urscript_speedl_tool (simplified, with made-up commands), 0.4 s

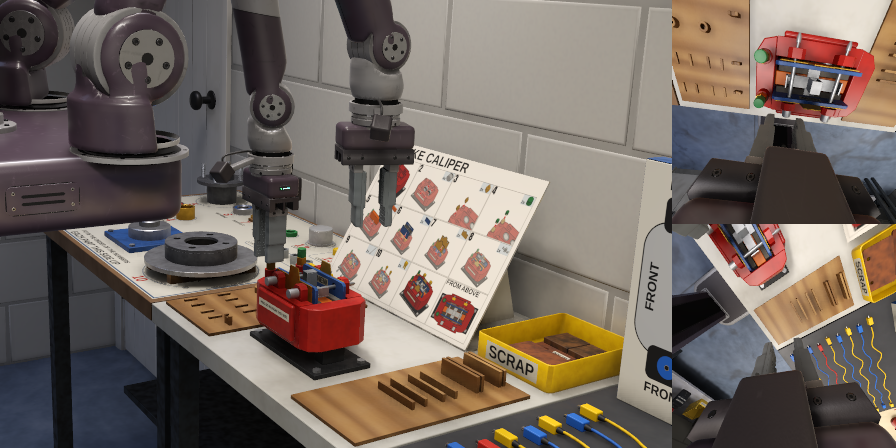R 59 301 1217, 1 100 0, 98 -1 22, 28. L -86 403 1383, 0 100 0, 50 0 -86, 28. Base. Camera 557, 1 25 97, 100 -4 0

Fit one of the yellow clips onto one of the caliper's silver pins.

right: speedl(in_tool([0.001, 0.000, 0.000, 0.00, 0.00, 0.00]), a=5)
right: rq_move(179)
left: speedl(in_tool([0.084, -0.074, -0.056, 0.01, 0.01, 0.62]), a=5)
left: rq_move(180)
set_base([0.000, 0.000, 0.000])
